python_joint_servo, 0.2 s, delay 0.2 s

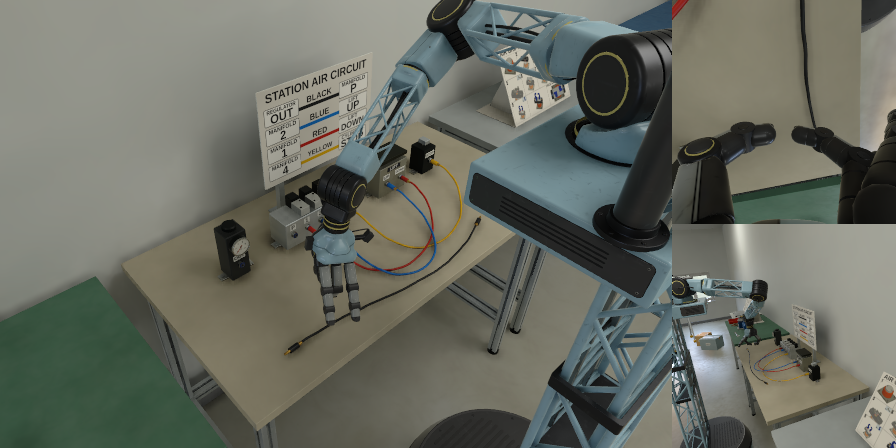R joints 23 96 52 117 -120 51 -53, 487 270 89, 3 16 -99, -94 35 3, 18, tips 0 -22 158, 30 125 156, 0 19 160, -30 125 157. Torso joints 905. Base. Camera -213 828 1008, 59 -50 -63, -65 -76 0
arm.servo_j([0.407, 1.670, 0.906, 2.049, -2.103, 0.898, -0.932])
arm.gripper.move(0.018)
arm.move_thumb(0.000, -0.022, 0.158)
arm.move_index(0.030, 0.125, 0.156)
arm.move_middle(0.000, 0.019, 0.160)
arm.move_ring(-0.030, 0.125, 0.157)
torso.move(0.905)
base.move(0.000, 0.000, 0.000)

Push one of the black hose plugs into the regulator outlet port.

arm.servo_j([0.216, 1.679, 0.914, 1.969, -2.029, 0.854, -1.145])
arm.gripper.move(0.017)
